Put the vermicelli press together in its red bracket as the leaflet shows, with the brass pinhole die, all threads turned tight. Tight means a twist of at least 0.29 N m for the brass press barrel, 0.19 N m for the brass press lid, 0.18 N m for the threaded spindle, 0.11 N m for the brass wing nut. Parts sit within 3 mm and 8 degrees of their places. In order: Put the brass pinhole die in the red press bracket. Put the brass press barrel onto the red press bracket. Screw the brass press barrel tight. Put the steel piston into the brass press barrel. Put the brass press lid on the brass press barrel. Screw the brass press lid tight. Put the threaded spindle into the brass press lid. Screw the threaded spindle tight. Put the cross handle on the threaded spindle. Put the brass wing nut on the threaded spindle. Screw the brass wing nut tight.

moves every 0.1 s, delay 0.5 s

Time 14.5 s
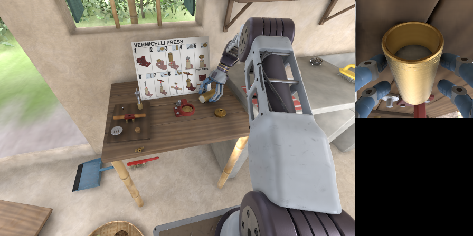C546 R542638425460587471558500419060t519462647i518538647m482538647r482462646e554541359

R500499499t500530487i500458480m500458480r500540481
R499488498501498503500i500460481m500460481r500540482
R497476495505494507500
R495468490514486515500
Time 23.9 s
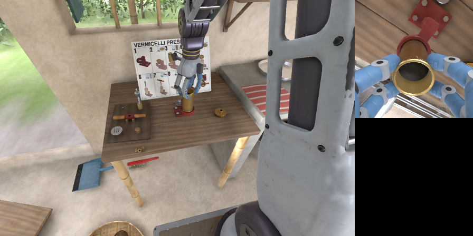C546 R510600383500600500576500565030t519477646i518523646m482523646r482476646e528481307

R500500500500555501500r500517494
R500500500500552500500
R500500500500545500500
R499500500500532500500
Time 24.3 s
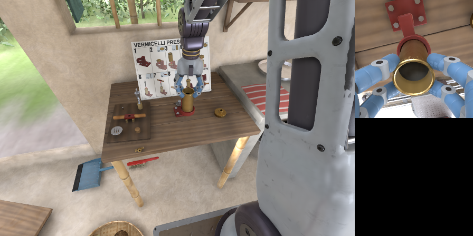C546 R510600383500600499599500488030t519477646i518523646m482523646r482476646e528481308

R500500500500515500500
R500500500500504500500
hold
hold
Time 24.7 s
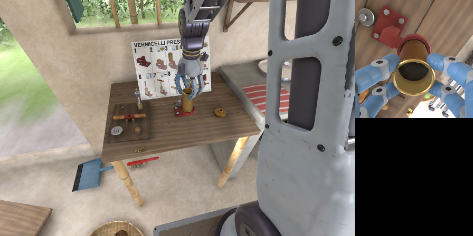C546 R510600383500600500561500421030t519477646i518523646m482523646r482476646e528481308

R500500500500498500500t499506498i500490497m500490497r500510497
R500500500500494500500t500501500i500499500m500499500r500501500
R500500500500483500500t500499500i500501500m500501500r500499500
R500500500500471500500
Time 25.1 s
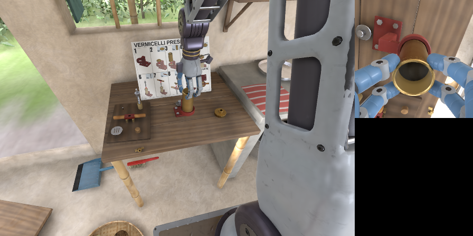C546 R510600383500600500543499410030t519477646i518523646m482523646r482476646e528481308

R500500500501460500500t500499500m500501500
R500500500501451500500t500499500i500501500m500501500r500500499
R500500500500447500500t500496500i500503500m500504500r500497500
R500500500500446500500t500496500i500503500m500504500r500496500
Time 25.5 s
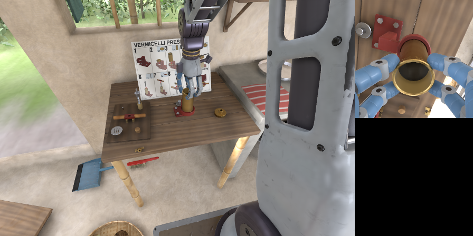C546 R510600383500600499550499413032t519476646i518524646m482524646r482475646e528481308

R500500500500446500500r500497500
R500500500500446499500i500502500m500502500
R500500500501446499500t499499500i500502500r500499500
R500500500500447500500m500501500
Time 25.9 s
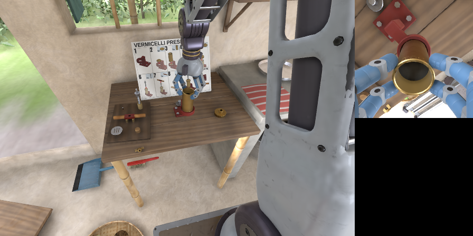C546 R510600383500600500592500461036t519474646i518526646m482526646r482473646e528481307

R500500500500447500500
R500500500500446500500
R500500499500446500500
R500500500500447500500
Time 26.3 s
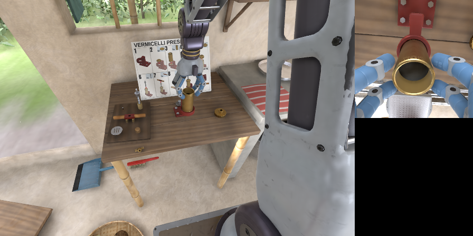C546 R510600383501600500592500540042t519471646i518529646m482529646r482470646e528481308

R500500500500447500500
R500500500500446500500
R500500500501446500500
R500500500501447499500
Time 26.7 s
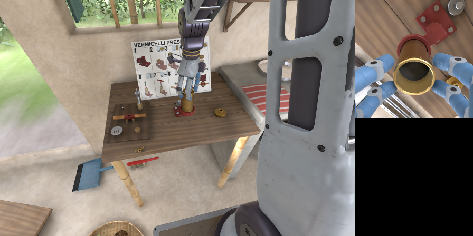C546 R510600383500600500534500594044t519470646i518530646m482530646r482470646e528481308

R500500500500447499500
R500500501500446500500
R500500500500446500500
R500500500500446499500
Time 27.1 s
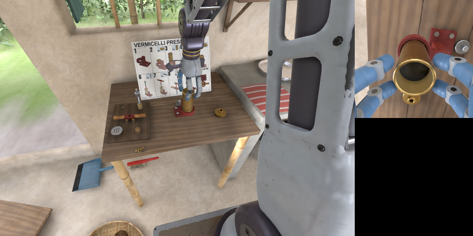C546 R510600383500600499456500590044t519470646i518530646m482530646r482470646e528481308

R500500500500447499500
R500500500500447500500
R500500500500446500500
R500500500501446500500
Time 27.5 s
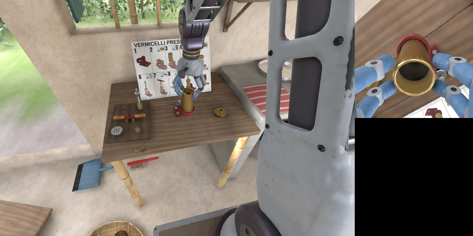C546 R510600383500600500405500530044t519470646i518530646m482530646r482470646e528481308

R500500500501447500500
R500500500500448499500
R500500500500453499500
R500500500500462500500
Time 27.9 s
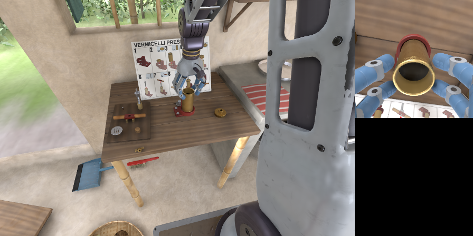C546 R510600383500600499412500452044t519470646i518530646m482530646r482470646e528481308

R500500500500478500500
hold
hold
hold
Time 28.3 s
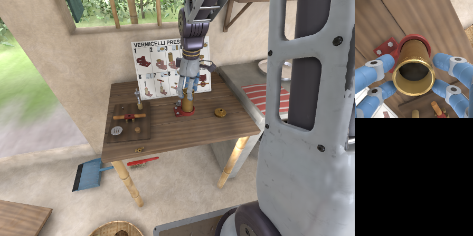C546 R510600383500600500473500404044t519470646i518530646m482530646r482470646e528481308

R500500500500503500500t500503500i500497500m500497500r500502500
R500500500501508500500t500504500i500495500m500495500r500504500
R500500500501519500500
R500500500500532501500t500504500i500496500m500496500r500504500
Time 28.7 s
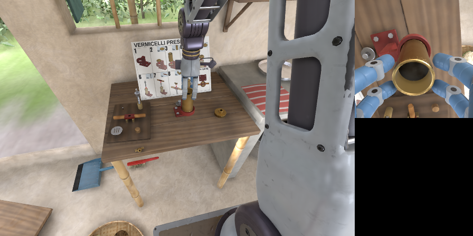C546 R510600383500600500500500400044t519470646i518530646m482530646r482470646e528481308

R500500500500545501500t500504500i500496500m500496500r500504500
R500500500500553501500t500500501i500499500m500499500r500500501
R500500500499557501500t500510497i500485495m500483495r500515496
R500501500499558501500t500520492i500472488m500470487r500529488
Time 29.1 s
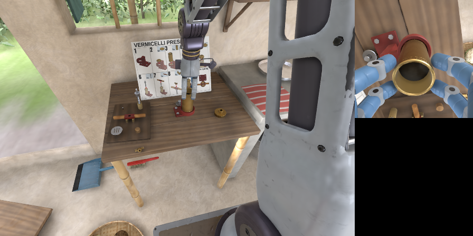C546 R510600383500600500491500400038t519473646i518527646m482527646r482472646e528481307

R500501500500558500500t500523490i500468486m500467485r500532486
R500500500500558500500t500518493i500473489m500471488r500527489
R500499500500558501500t499516494i500476491m500474490r500525491
R501499500500558501500t499515495i500477492m500475491r500523492
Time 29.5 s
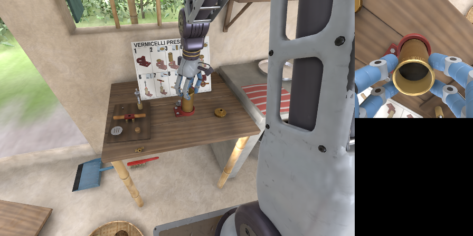C546 R510600383500600500429500430035t519474647i518525647m482526647r482474647e528481307

R501500500499558501500t499514495i500478492m500476491
R500500500499558501500m500477491r500522492
R500500500500558501500t499513496i500478492m500477492r500521493
R501500500500557501500i500479492m500478492
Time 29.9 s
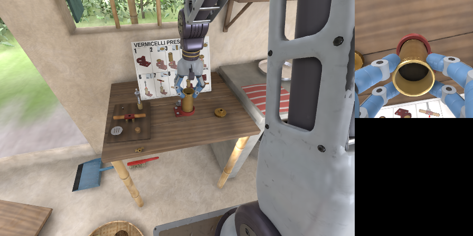C546 R510600383500600500400500510029t519477645i518522645m482523646r482476645e528481307

R501500500500557501500r500520493
R501500500500558501500
R500500500500558501500t499513496i500480493
R500500499500558501500m500479492r500519493
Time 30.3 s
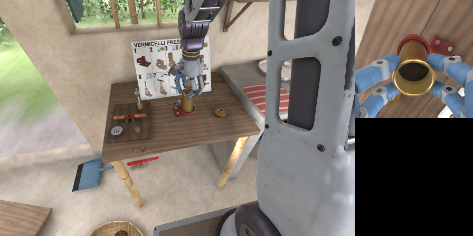C546 R510600383500600500443500582029t519477645i518523646m482524646r482476645e528481308

R500500499500558501500t499512496i500481494m500479493r500519494
R501500500499558501500m500480493
R501500500499558501500r500518494
R500500499500558500500
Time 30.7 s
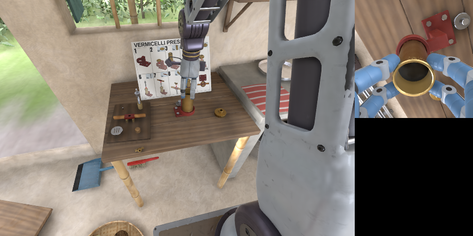C546 R510600383500600500526500596030t519477646i518523646m482524646r482476645e528481308

R500500499500558500500t499511496i500483494m500481494
R500500499500557501500r500518494
R500500500500557501500
R500500500500557501500
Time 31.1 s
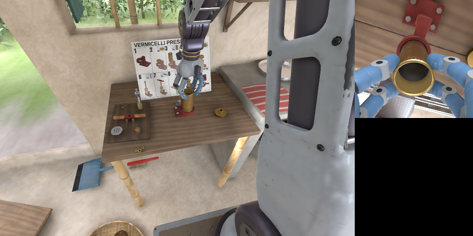C546 R510600383500600500591500542030t519477646i518523646m482524646r482476646e528482308

R500500500500550501500t500512496i501482494m501480493
R500500500500539500500
R500500500500522500500
hold
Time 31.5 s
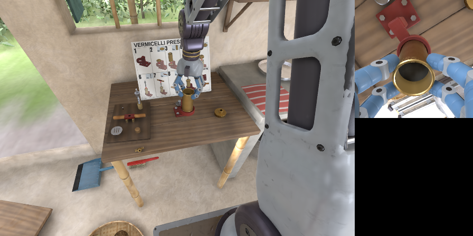C546 R510600383500600500591500458030t519476646i518523646m482524646r482476646e528482308

hold
R500499500500498500500t499509497i500487496m500485496r500515496
R500499500500494500500t500503499i500495499m500495499r500505499
R500500500501484500500t500499500i500501500m500501500r500500499
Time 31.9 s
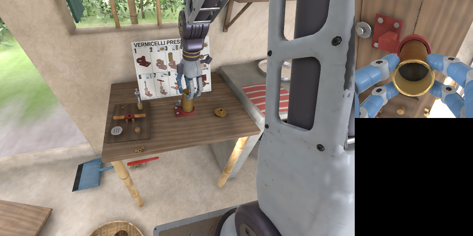C546 R510601383500600500545500411030t519476646i518523646m482524646r482476646e528482308

R500500500501472500500r500499500
R500500500500459499500t500499500m500501500
R500500500500449499500t500499500i500500499
R500500500500445500500t500497500i500502500m500503500r500498500
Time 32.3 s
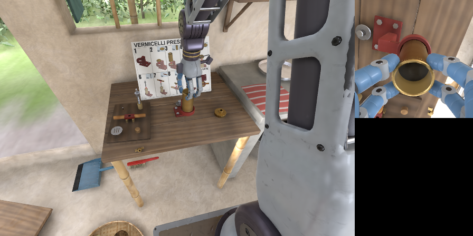C546 R510600383500600500545500411030t519476646i518523646m482524646r482475646e528482308

R500500500500445500500t500496500i500503500m500504500r500497500
R500500500501445499500i500503500m500503500
R500500500501445499500t500499500i500503500m500502500
R500500500500445500500t499500500i500503500m500501500
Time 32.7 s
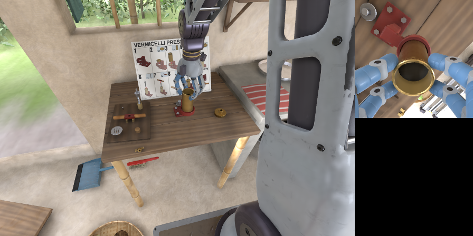C546 R510600383500600500582500442035t519474646i518525646m482525646r482473646e528481308

R500500500500445500500t499499500m500501500
R500500500500445499500m500501500
R500500500500445499500
R500500500500445500500
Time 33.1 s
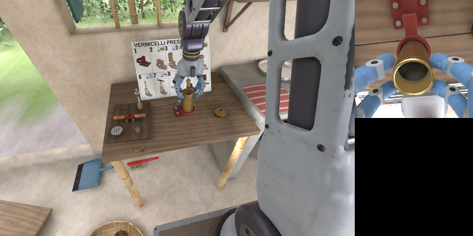C546 R510600383500600500598500522041t520470646i518528646m482529646r482471646e528481308

R500500500501445500500
R500500500501445499500r500499500
R500500500500445499500
R500500500500445499500
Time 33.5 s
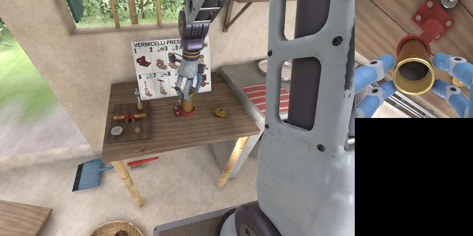C546 R510600383500600500550500587044t519470646i518530646m482530646r482470646e528481308

R500500500500445499500
R500500500500445499500
R500500500500445500500
R500500500500445500500
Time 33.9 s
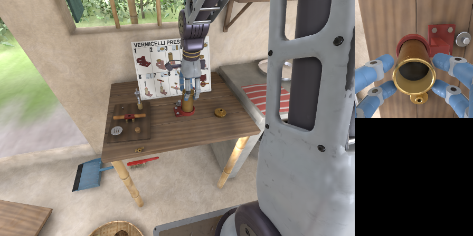C546 R510600383500600501469499595044t519470646i518530646m482530646r482470646e528481307

R500500500500445499500
R500500500500445499500
R500500500500446499500
R500500500501452500500
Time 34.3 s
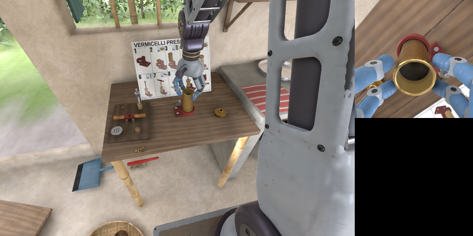C546 R510600383500600500409500541044t519470646i518530646m482530646r482469646e528481308

R499500500501462500500
R500500500500478500500
hold
hold
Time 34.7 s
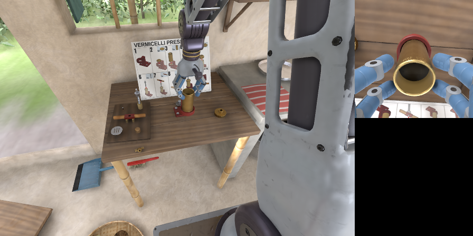C546 R511600383500600500408500461044t519470646i518530646m482530646r482469646e528481308

hold
R500500500500503499500t500503500i500497500m500497500r500503500
R500500500500508499500t500504500i500496500m500496500r500504500
R499500500500519500500t500504500m500496500r500504500
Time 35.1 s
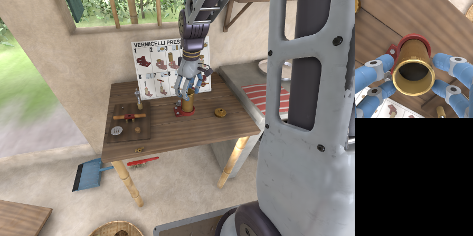C546 R510600383500600500436500424044t519470646i518530646m482530646r482469646e528481308

R500500500500532501500t500504500i500496500m500496500r500504500
R500500500500544501500t500504500i500496500m500496500r500504500
R500500500500551500500t500499500m500501500r500499500
R500500500500554500500t500509497i500487496m500486496r500514496
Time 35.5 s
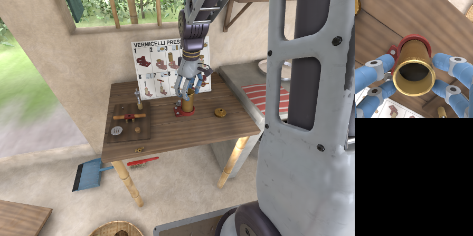C546 R510600383500600500433500426042t519471646i518529646m482529646r482470646e528481308

R500500500500556501500t500520492i500472489m500470488r500529488
R500500501500556501500t500529487i500462480m500459479r500540479
R500500500500555501500t500527488i500463481m500461480r500538481
R500499500500555501500t499525489i500465482m500462481r500537482
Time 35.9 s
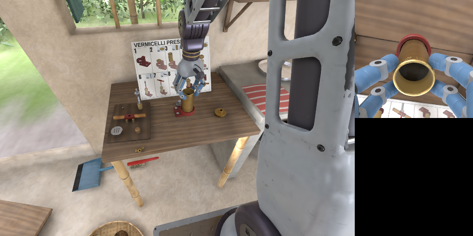C546 R510600383500600500404500470034t519475646i518525646m482526647r482474646e528481308

R501499500500556501500t499523490i500466483m500464482r500536483
R501499500500556501500t498522491i500467484m500465483r500534484
R501499500500555501500t498521491i500468485m500466484r500533485
R500499500500555501500
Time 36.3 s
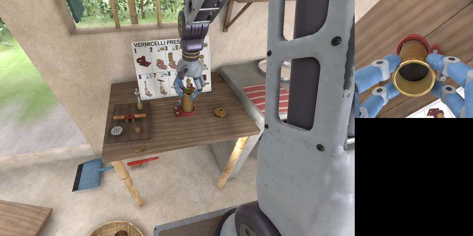C546 R510601383500600500414500551028t519478645i518522645m482523646r482477645e528482308

R500499500500556501500t499520492i500469486m500467485r500532486
R501499500500556501500
R501499500500555501500
R501499500500555501500
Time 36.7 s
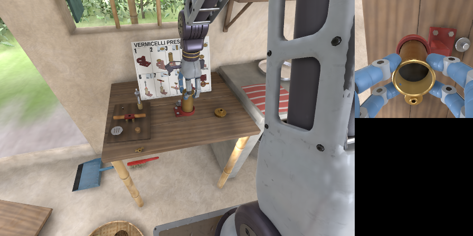C546 R510601383500600500480500598028t520478645i518522645m482523646r482477645e528482308

R500499499500554501500
R500499499500547501500
R500499499500538500500t498519492i501470486m501468485r501531486
R500499499500528500500
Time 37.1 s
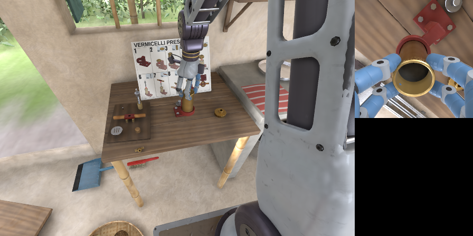C546 R510601383500600500559500581028t520478645i518522645m482523646r482477645e528482308

R500499499500520500500
R500499499500516501500
R500499499501516501500
R500499499501516500500
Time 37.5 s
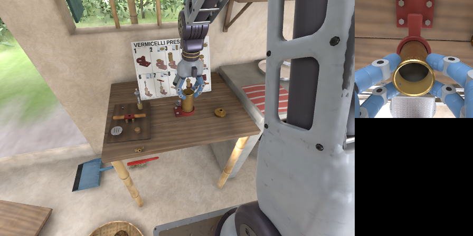C546 R510601383500600500598500519028t520478645i518522645m482523646r482477645e528482308

R500499499500516500500
R500499499500516500500
R500499499500516500500
R500499499500516500500
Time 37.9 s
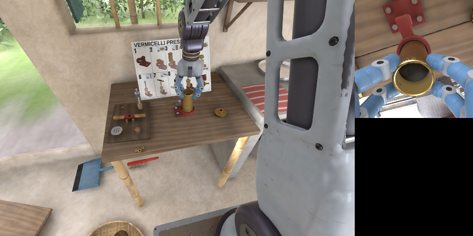C546 R510601383500600500599500488028t519478645i518522645m482523646r482477645e528482308

R500499499500516500500
R500499499500515500500
R500499499501515501500t499520492i501470486m501467485r501532486
R500499499501516501500
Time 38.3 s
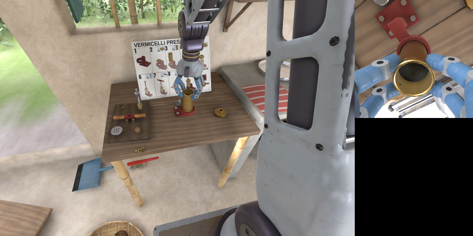C546 R510601383501600500593499464028t519478645i518522645m482523646r482477645e528482308

R499499500500516500500
R499499500500516500500i501470486m501468485r501532486
R500499500500516500500t499518494i501473489m501471488r501528489
R500499500500516500500t499520492i501471487m501468486r501531487
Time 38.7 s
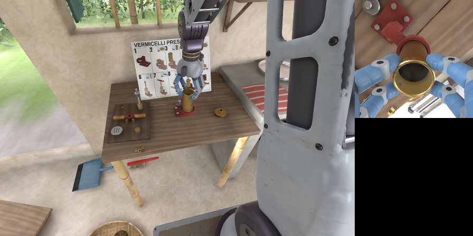C546 R510601383500600500582499443028t519478645i518522645m482523646r482477645e528482308

R499499500500516500500i501471487m501468486r501531487
R499499500501517500500i501471487m501469486r501531487
R500499500501516500500t498519492i501472487m501469486r501530487
R500500500500499500500i501472488m501469487r501530488
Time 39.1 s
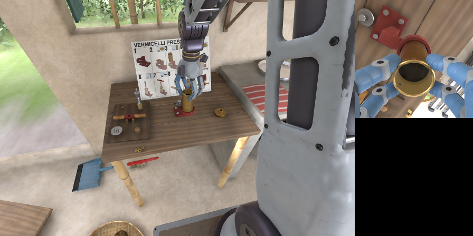C546 R510601383500600500566500425028t519478645i518522645m482523646r482476646e528482308

Ri501473488m501469487r501530488
Ri501472488m501470487r501530487
Ri501472488m501470487r501530487
R500500500500500500500i502472488m502470487r502530487
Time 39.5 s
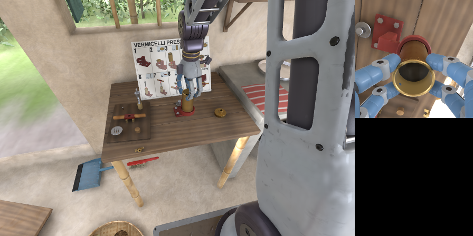C546 R510601383500600500547500412028t519478646i518522645m482523646r482477646e528482308

Rt499516494i501476490m501474490r501526490
Rt500507498i501490497m501488497r501511497
Rt500499500i500500501m500500501r500500501
Ri500501500m500501500r500499500
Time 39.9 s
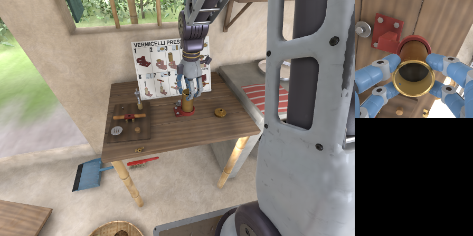C546 R510601383500600500550500413028t519478645i518522645m482523646r482476646e528482308

R499500500t499499500
Ri500500499m500500499r500500499
Rt500498500i500501500m500501500r500499500
R500500500t500494500i500507500m500506500r500494500
Rt499491500i500509500m500508500r500492500
Ri500509500
Rt499497500i500504500m500503500r500497500
Rt500500501i500501501
hold
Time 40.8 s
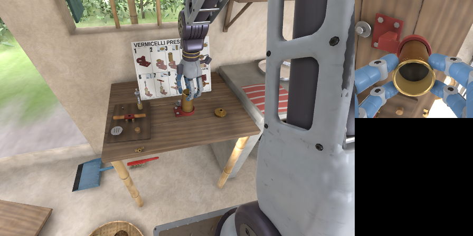C546 R510601383500600500550500413035t519474646i518525646m482526646r482473646e528482308

hold
R500499500
R500490501500499500500
R499480503500496499500
R495476515502483497500
R491478530505468495500
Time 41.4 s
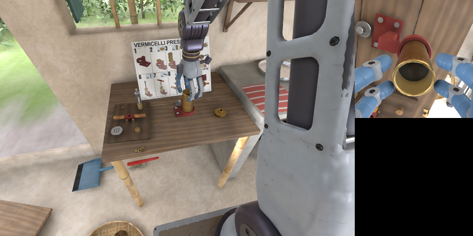C546 R510601383500600500550500413050t518467647i518534647m482533646r482467646e528482308

R490489537507459494500
R490502538508455494500
R490516537509454496500
R491526534509455498500
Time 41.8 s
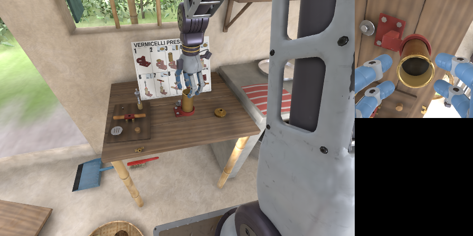C546 R510595384501600500555500416050t518467647i518533647m482533646r482467646e528481307

R492537531509460499500
R493544528508468500500
R495549524505480501500
R496551519503490501500
